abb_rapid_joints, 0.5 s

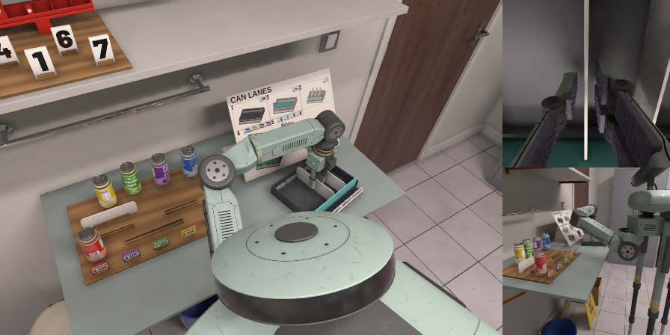R joints 23 113 86 87 67 95 -110, 412 -505 43, 0 0 -100, -4 -100 0, 17. Torso joints 581. Base. Camera 20 252 948, 47 -51 -72, -71 -71 4
MoveAbsJ [23.0,113.0,85.6,87.1,67.2,95.2,-109.9], vmax, fine, tool0;
g_MoveTo 17.0;
Set_torso [581.3];
Set_base [0.0,0.0,0.0];

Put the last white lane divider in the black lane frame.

MoveAbsJ [22.0,115.7,82.6,85.1,64.7,98.8,-106.1], vmax, fine, tool0;
